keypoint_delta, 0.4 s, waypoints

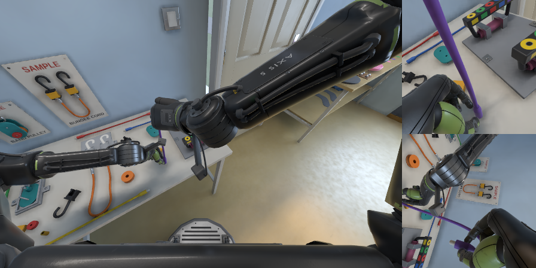R -83 282 299, 2 61 79, -100 -1 3, 3, tips 19 35 124, 16 60 125, 6 45 62, -10 43 56, -22 42 51. L -185 563 314, 30 95 -5, 32 -15 -94, 8, tips 16 -31 123, 16 -63 124, 7 -44 74, -10 -40 65, -22 -39 59. Base. Head 0 50. Camera 1386, 0 77 64, 100 0 0

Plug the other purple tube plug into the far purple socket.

R500500500495500500504500500t501510497i502489496m500500500r500500500l501499501 L513502504502500492497502507t500505502i499495501m500500501r500500500l500500501 B500500500
